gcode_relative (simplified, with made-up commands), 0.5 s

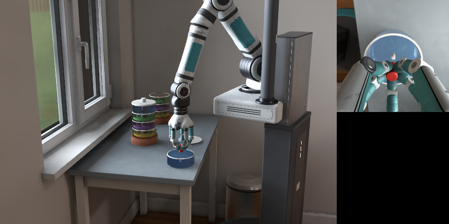R 282 284 83, 0 0 -100, 85 -53 0, 12, tips 0 -15 146, 13 -4 145, 7 11 146, -10 11 146, -14 -6 146. Base. Camera -601 1783 713, 51 -82 -26, -85 -53 -1

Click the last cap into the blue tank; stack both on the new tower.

G91 G1 X1.0 Y0.7 Z-28.5 A0.0 B0.0 C0.0 S0.3
M100 (index) 0.0 -1.0 1.0
M100 (ring) 0.6 1.2 0.1
